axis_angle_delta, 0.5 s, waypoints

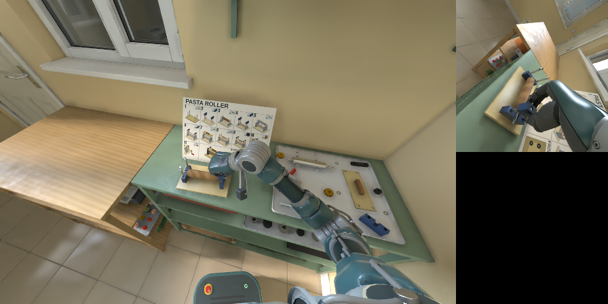R 467 -1 115, 32 -5 -94, 25 97 3, 13, tips 15 33 124, 24 61 126, 6 62 125, -10 43 56, -22 42 51. Base. Head -3 48. Camera 132 -8 620, 66 -4 -75, -6 -100 0

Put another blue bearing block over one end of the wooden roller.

position: 0.0 0.1 -0.4; rotation: -0.16 0.74 0.65 0.1; gripper: 0.0; thumb: 0.2 1.7 -0.6; index: -0.2 -1.0 -0.3; middle: 0.0 -0.6 -0.3; ring: 0.0 -0.1 0.0; little: 0.1 0.0 0.0
base: 0.0 0.0 0.0
